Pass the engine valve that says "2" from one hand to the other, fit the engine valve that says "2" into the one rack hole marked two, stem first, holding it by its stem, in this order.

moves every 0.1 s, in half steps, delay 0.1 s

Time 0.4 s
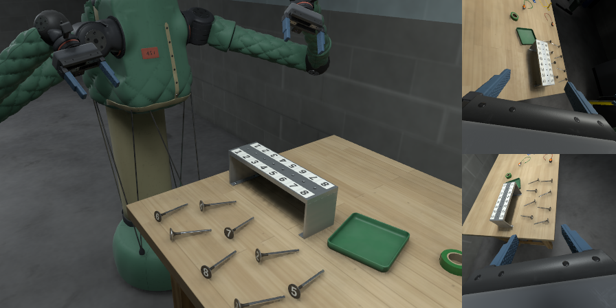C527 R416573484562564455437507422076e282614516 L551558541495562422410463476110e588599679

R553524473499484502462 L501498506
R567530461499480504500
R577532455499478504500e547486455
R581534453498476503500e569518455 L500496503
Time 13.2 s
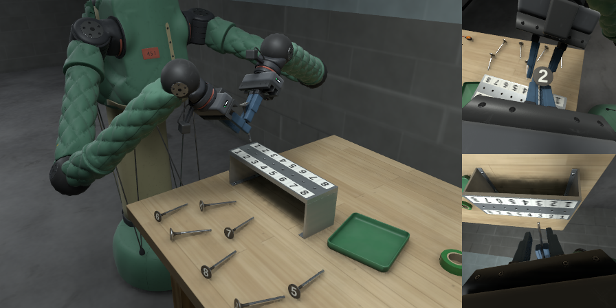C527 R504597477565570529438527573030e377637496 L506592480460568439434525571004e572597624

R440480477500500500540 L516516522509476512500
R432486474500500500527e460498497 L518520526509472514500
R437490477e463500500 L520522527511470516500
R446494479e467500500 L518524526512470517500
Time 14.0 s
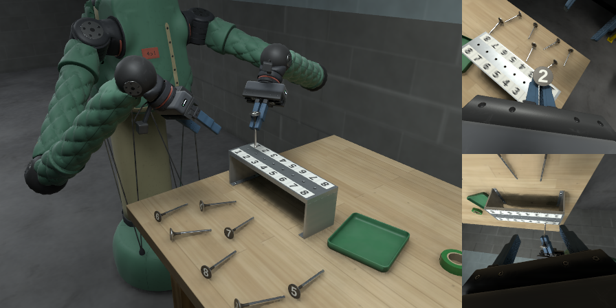C527 R483593467565570529438527573080e361635495 L512602489470570435410501543004e575604634

L504512505
R500496503 L500508503
L499502504
R500496503
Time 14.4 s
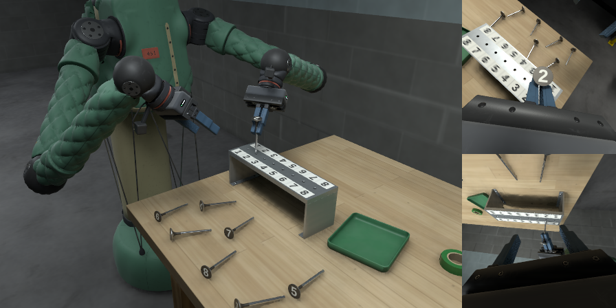C527 R482593467565570529438527573080e360635495 L513606490471571435409500541004e575606636

hold
L500496503
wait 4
L499496502
L497496500
R499496502
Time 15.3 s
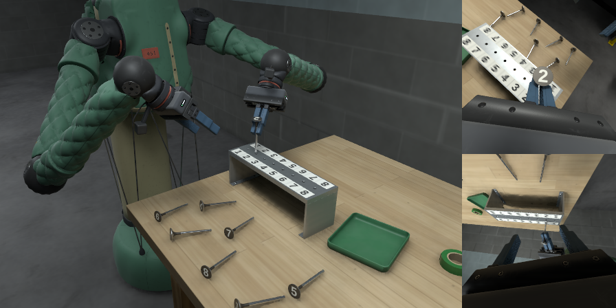C527 R482593467565570529438527573080e360635495 L513606490471571435409500541004e575606636

hold
hold
hold
L501500506
L501502506
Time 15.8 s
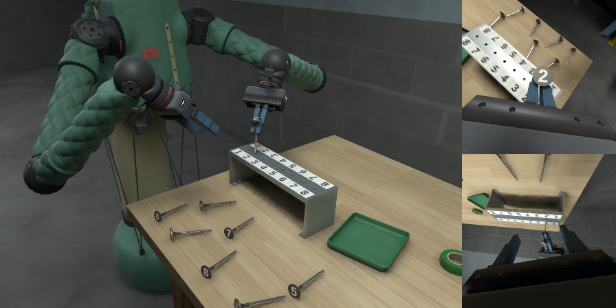C527 R482593467565570529438527573080e360635495 L513606490471571435409500541004e575606636

L502504504
L502506504
L500506503
L500504503
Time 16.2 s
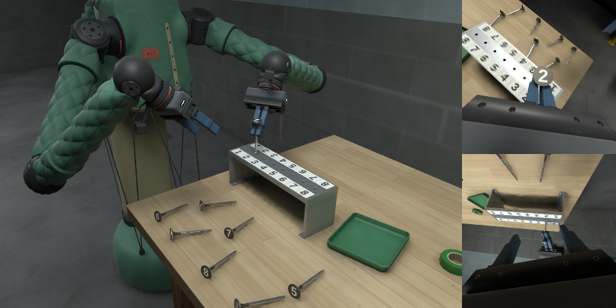C527 R482593467565570529438527573080e360635495 L513607490471571435409500541004e575607637

hold
hold
hold
L499502504
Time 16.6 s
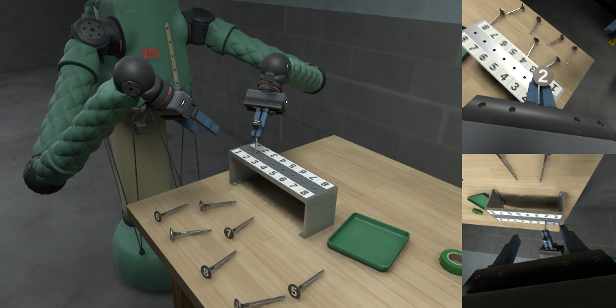C527 R482593467565570529438527573080e360635495 L513608490471571435409500541004e575607637

L499510504
L500520503
L500528503
L500532503
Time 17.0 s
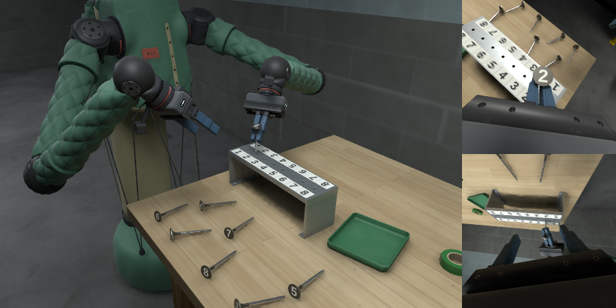C527 R482593467565570529438527573080e360635495 L513612490471571435409500541004e575608637

L500532503
L500524503
L500512503
L499504504
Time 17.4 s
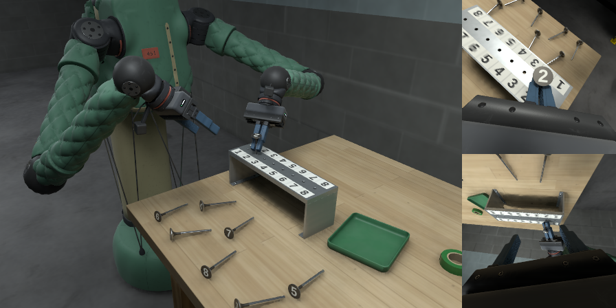C527 R482593467565570529438527573080e360635495 L513618490471571435409500541004e574612639

hold
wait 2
L500496503500500500510
L500496503500500500508
hold
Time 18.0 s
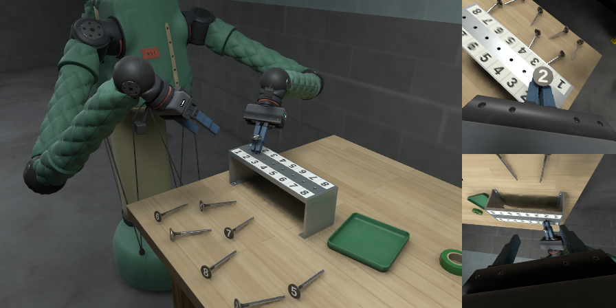C527 R482593467565570529438527573080e360635495 L513619490471571435409500541004e574613639

hold
L501496506
L504496511
L509496522
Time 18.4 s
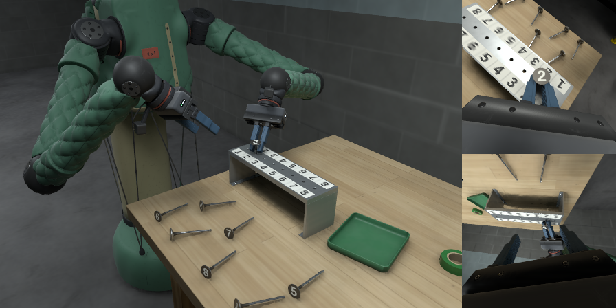C527 R482593467565570529438527573080e360635495 L513619490471571435409500541012e574612639

L513496532
L519490544500500500540
L523478552500500500540
L524466558500500500540
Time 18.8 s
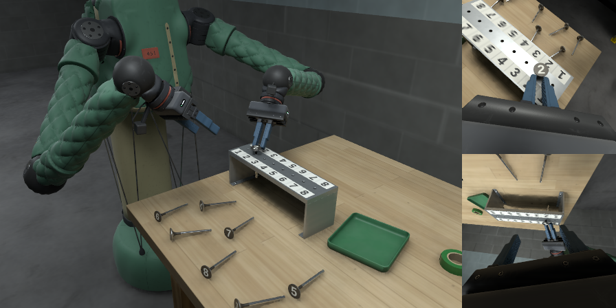C527 R482593467565570529438527573080e360635495 L516618497471571435409500540012e576612646

R500498503 L527456563500500500540
L527452563500500500537
L527452563
L521460551
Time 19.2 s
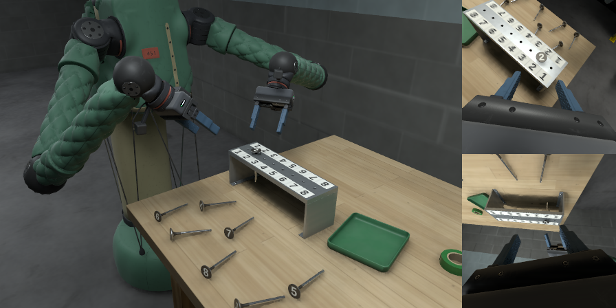C527 R482593467565570529438527573080e360635495 L522610510472571435408500540079e582608657

L516472535
L508484519
hold
R499496502
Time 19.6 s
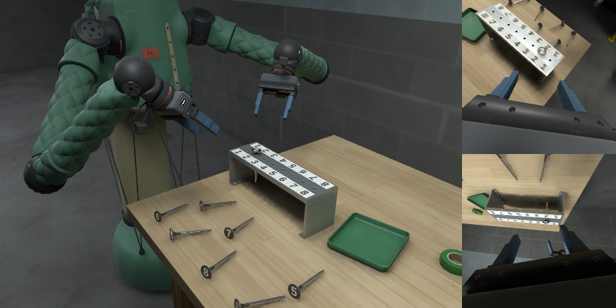C527 R482593467565570529438527573080e360635495 L525604517472571435408500540079e584605664

hold
L499496504
R499496504
hold
hold
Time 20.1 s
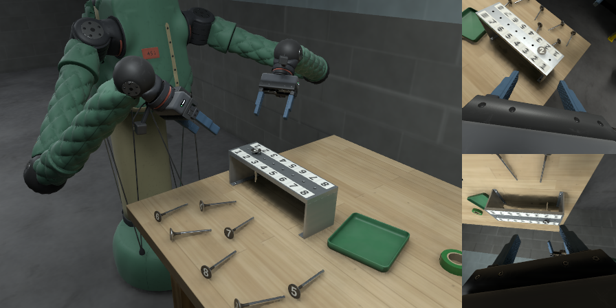C527 R482593467565570529438527573080e360635495 L525604518471571435408500540079e584605665

hold
hold
hold
hold
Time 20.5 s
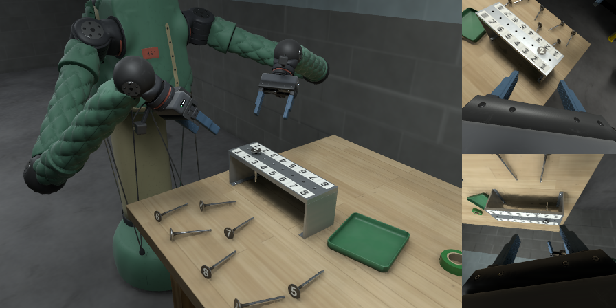C527 R482593467565570529438527573080e360635495 L525604518471571435409500540079e584605664

hold
hold
hold
